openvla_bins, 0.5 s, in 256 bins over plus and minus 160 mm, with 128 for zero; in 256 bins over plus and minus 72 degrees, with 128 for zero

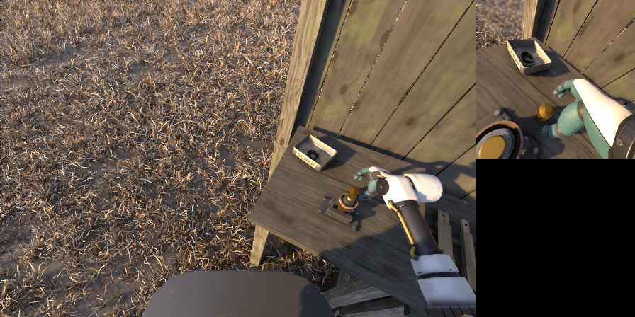R 444 105 771, -19 58 80, 24 -76 61, 73, tips 15 5 125, 23 92 126, 6 92 126, -10 40 66, -21 39 60. Base. Camera 737, 0 -63 -78

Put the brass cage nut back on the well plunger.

121 148 157 124 140 118 136 128 133 128 128 121 129 128 121 128 128 128 128 128 128 128 128 128 128
